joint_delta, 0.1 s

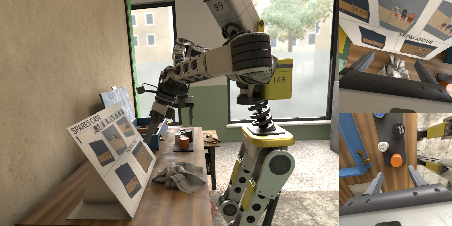R joints 118 16 -123 120 -76 57 0, 325 -44 139, 0 0 -100, -100 -3 0, 68. L joints 116 71 -121 127 72 -65 57, 431 275 181, 42 -2 -91, -5 -100 0, 110. Torso joints 442. Base. Camera 310 1045 403, 7 -98 -19, -100 -5 -6

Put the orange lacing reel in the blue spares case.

R471482468502452467572500 B500500500
